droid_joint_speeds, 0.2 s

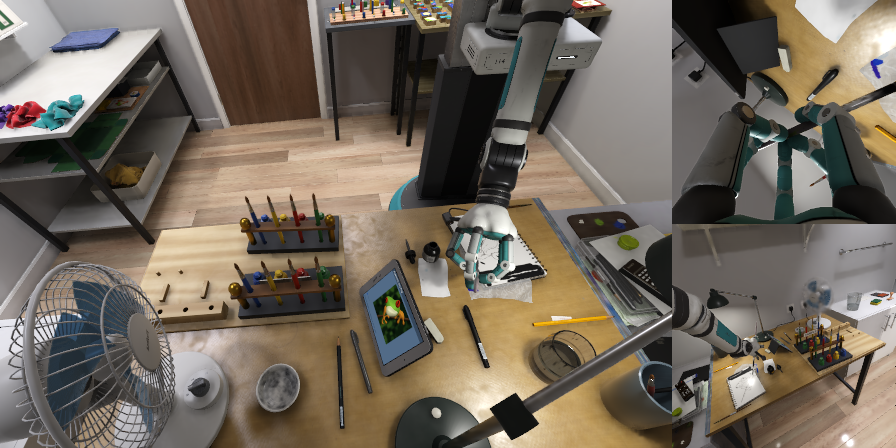R joints 19 55 91 0 -21 -82, 798 -247 120, 78 -26 -57, 39 92 11, 6, tips 0 -7 131, 27 -3 147, 6 12 133, -7 12 134, -29 -7 149. Torso joints 698. Base. Camera 1112 -471 668, -65 -7 -76, -2 100 -7

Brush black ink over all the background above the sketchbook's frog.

[0.09, -0.25, 0.38, 0.00, -0.39, -0.08, 1.00, 0.000, 0.000, 0.000, 0.000, 0.000, 0.000, 0.000, 0.000, 0.000, 0.000, 0.000, 0.000, 0.000, 0.000, 0.000, 0.000, 0.000, 0.000, 0.00]
